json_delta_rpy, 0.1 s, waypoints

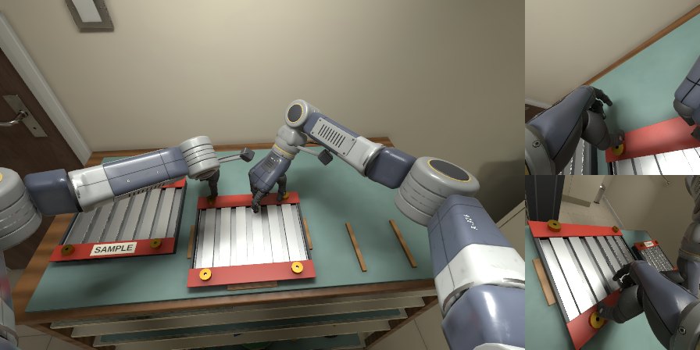R 531 -55 914, -1 0 -100, -57 82 0, 33, tips 25 18 122, 15 89 124, 6 43 74, -10 40 66, -21 39 60. L 602 96 914, 0 1 -100, -98 -18 0, 34, tips 16 -17 122, 15 -89 124, 6 -43 74, -10 -40 66, -21 -39 60. Base. Camera 113 -5 1456, 69 -6 -72, -8 -100 0

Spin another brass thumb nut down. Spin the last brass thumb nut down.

{"right": {"position": {"x": 8.8, "y": -15.7, "z": 0.0}, "rotation": {"roll": 0.5, "pitch": -0.7, "yaw": 0.3}, "grip": 0.54, "thumb": {"thumb_x": -13.2, "thumb_y": -19.1, "thumb_z": 0.0}, "middle": {"middle_x": 0.0, "middle_y": -0.1, "middle_z": -0.2}, "ring": {"ring_x": 0.0, "ring_y": 0.1, "ring_z": -0.8}, "little": {"little_x": 0.3, "little_y": -0.1, "little_z": -0.7}}, "left": {"position": {"x": -15.0, "y": 1.2, "z": -5.0}, "rotation": {"roll": -0.4, "pitch": 0.5, "yaw": -0.3}, "grip": 0.52, "thumb": {"thumb_x": 1.1, "thumb_y": 16.4, "thumb_z": 0.6}, "index": {"index_x": 0.0, "index_y": 0.7, "index_z": 0.0}, "middle": {"middle_x": 0.0, "middle_y": 0.0, "middle_z": 0.1}, "ring": {"ring_x": -0.1, "ring_y": -0.5, "ring_z": -0.7}, "little": {"little_x": 0.2, "little_y": -0.1, "little_z": -0.5}}, "base": {"forward": 0.3, "left": 0.1, "turn_left": 0.0}}
